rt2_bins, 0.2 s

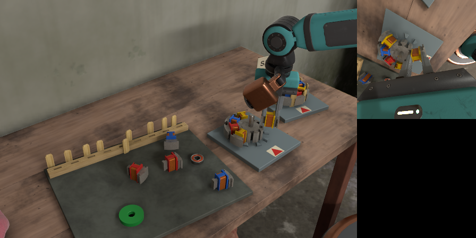R 365 -367 101, 0 0 -100, -90 43 0, 24. Camera 855 439 710, -22 -79 -57, -96 26 0

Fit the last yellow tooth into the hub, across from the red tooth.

0 128 128 125 128 128 128 255
